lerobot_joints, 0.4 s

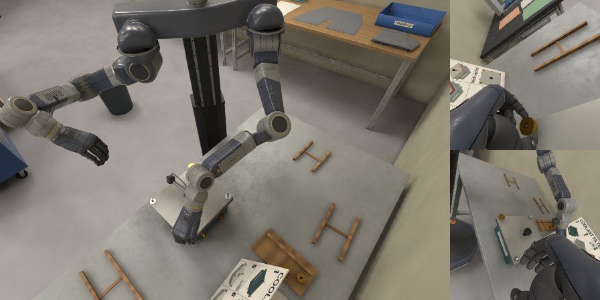R joints 107 70 -69 95 110 -109 -80, 267 -436 322, 0 -1 -100, 26 97 -1, 40, tips 15 19 124, 21 74 126, 4 74 125, -13 75 122, -28 76 109. L joints -14 57 -71 53 36 -50 29, 529 -190 126, 0 0 -100, -76 65 0, 15, tips 16 -26 124, 15 -68 125, 6 -44 70, -10 -41 62, -22 -41 55. Torso joints 753. Base. Camera 855 -88 916, -64 10 -76, 22 97 -5
{"right_j1.pos": 106.8, "right_j2.pos": 70.3, "right_j3.pos": -69.1, "right_j4.pos": 95.1, "right_j5.pos": 109.8, "right_j6.pos": -109.2, "right_j7.pos": -80.0, "right_grip.pos": 41, "right_thumb_x.pos": 15.0, "right_thumb_y.pos": 19.2, "right_thumb_z.pos": 124.4, "right_index_x.pos": 21.3, "right_index_y.pos": 74.2, "right_index_z.pos": 125.6, "right_middle_x.pos": 4.3, "right_middle_y.pos": 73.6, "right_middle_z.pos": 125.4, "right_ring_x.pos": -13.0, "right_ring_y.pos": 74.7, "right_ring_z.pos": 122.0, "right_little_x.pos": -27.6, "right_little_y.pos": 76.1, "right_little_z.pos": 109.3, "left_j1.pos": -13.5, "left_j2.pos": 57.2, "left_j3.pos": -71.0, "left_j4.pos": 52.6, "left_j5.pos": 35.8, "left_j6.pos": -49.9, "left_j7.pos": 29.2, "left_grip.pos": 16, "left_thumb_x.pos": 16.0, "left_thumb_y.pos": -26.0, "left_thumb_z.pos": 123.6, "left_index_x.pos": 15.2, "left_index_y.pos": -67.8, "left_index_z.pos": 124.9, "left_middle_x.pos": 6.4, "left_middle_y.pos": -44.4, "left_middle_z.pos": 69.6, "left_ring_x.pos": -9.7, "left_ring_y.pos": -41.2, "left_ring_z.pos": 61.8, "left_little_x.pos": -22.0, "left_little_y.pos": -40.6, "left_little_z.pos": 55.5, "t1.pos": 753.0, "forward.pos": 0.0, "left.pos": 0.0, "turn_left.pos": 0.0}

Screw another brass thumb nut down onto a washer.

{"right_j1.pos": 106.8, "right_j2.pos": 70.3, "right_j3.pos": -69.1, "right_j4.pos": 95.0, "right_j5.pos": 109.8, "right_j6.pos": -109.2, "right_j7.pos": -80.0, "right_grip.pos": 41, "right_thumb_x.pos": 15.2, "right_thumb_y.pos": 19.0, "right_thumb_z.pos": 124.4, "right_index_x.pos": 21.3, "right_index_y.pos": 73.7, "right_index_z.pos": 125.6, "right_middle_x.pos": 4.3, "right_middle_y.pos": 73.5, "right_middle_z.pos": 125.3, "right_ring_x.pos": -13.0, "right_ring_y.pos": 74.7, "right_ring_z.pos": 122.0, "right_little_x.pos": -28.0, "right_little_y.pos": 76.6, "right_little_z.pos": 109.3, "left_j1.pos": -13.6, "left_j2.pos": 57.3, "left_j3.pos": -71.0, "left_j4.pos": 52.5, "left_j5.pos": 35.9, "left_j6.pos": -49.8, "left_j7.pos": 29.1, "left_grip.pos": 0, "left_thumb_x.pos": 11.5, "left_thumb_y.pos": -39.5, "left_thumb_z.pos": 121.0, "left_index_x.pos": 18.7, "left_index_y.pos": -54.2, "left_index_z.pos": 122.4, "left_middle_x.pos": 6.3, "left_middle_y.pos": -44.4, "left_middle_z.pos": 68.9, "left_ring_x.pos": -9.7, "left_ring_y.pos": -41.1, "left_ring_z.pos": 61.2, "left_little_x.pos": -21.8, "left_little_y.pos": -40.6, "left_little_z.pos": 55.6, "t1.pos": 753.0, "forward.pos": -0.1, "left.pos": 0.0, "turn_left.pos": 0.0}
